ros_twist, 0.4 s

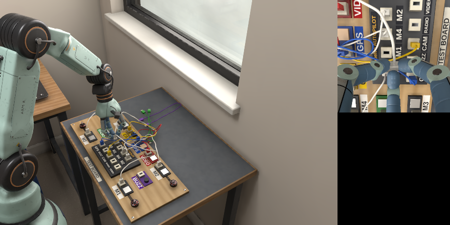R 355 -22 106, -8 -22 -97, -64 76 -12, 10, tips 0 -14 146, 12 8 146, -9 5 146. Base. Camera -279 -744 934, 64 46 -61, 58 -81 0

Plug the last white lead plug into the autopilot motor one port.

twist: {linear: {x: 0.006, y: 0.000, z: 0.000}, angular: {x: 0.00, y: 0.00, z: 0.00}}
gripper: {position: 0.000}
thumb: {thumb_x: 0.000, thumb_y: 0.000, thumb_z: 0.000}
index: {index_x: 0.000, index_y: 0.000, index_z: 0.000}
middle: {middle_x: 0.000, middle_y: 0.000, middle_z: 0.000}
cmd_vel: {linear: {x: 0.000, y: 0.000}, angular: {z: 0.000}}
